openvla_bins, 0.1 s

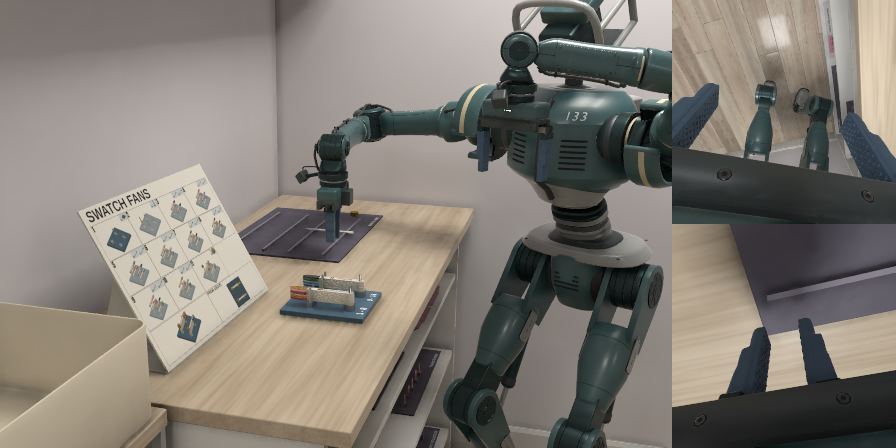R -7 26 1939, 0 96 26, 29 -25 92, 27. L 312 -97 1459, 0 96 27, -72 -19 67, 110. Base. Camera 1399, 0 -96 -26

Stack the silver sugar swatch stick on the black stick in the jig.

128 124 146 128 128 128 69 128 128 128 128 128 128 255 128 128 128
